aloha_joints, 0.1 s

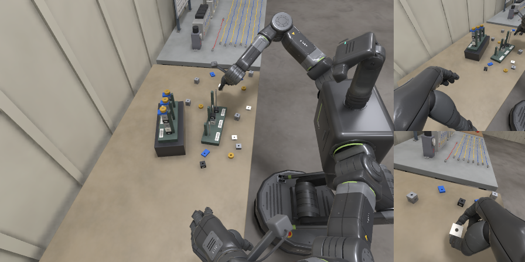R joints 132 38 -126 106 -101 100 -10, 531 -306 82, 41 -9 -91, -22 -98 0, 10, tips 15 27 124, 16 60 126, 6 44 66, -9 40 59, -21 39 53. L joints 133 63 -76 45 116 -115 -17, 435 484 335, -22 -37 -90, -87 50 0, 96, tips 15 12 123, 21 -106 124, 4 -106 125, -13 -107 122, -28 -104 102. Torso joints 191. Base. Camera 432 637 871, 17 -61 -77, -98 -18 -8
[2.318, 1.094, -1.328, 0.786, 2.020, -2.015, -0.302, 1.00, 0.015, 0.012, 0.123, 0.021, -0.106, 0.124, 0.004, -0.106, 0.125, -0.013, -0.107, 0.122, -0.028, -0.104, 0.102, 2.295, 0.665, -2.202, 1.857, -1.763, 1.744, -0.168, 0.11, 0.015, 0.027, 0.124, 0.016, 0.060, 0.126, 0.006, 0.044, 0.066, -0.009, 0.040, 0.059, -0.021, 0.039, 0.053, 0.191, 0.000, 0.000, 0.000]

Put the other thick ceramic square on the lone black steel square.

[2.317, 1.094, -1.328, 0.788, 2.020, -2.013, -0.302, 1.00, 0.015, 0.012, 0.123, 0.021, -0.106, 0.124, 0.004, -0.106, 0.125, -0.013, -0.107, 0.122, -0.028, -0.104, 0.102, 2.362, 0.597, -2.174, 1.831, -1.682, 1.768, -0.204, 0.00, 0.016, 0.043, 0.120, 0.018, 0.044, 0.120, 0.006, 0.044, 0.063, -0.009, 0.041, 0.057, -0.021, 0.040, 0.052, 0.191, 0.000, 0.000, 0.000]
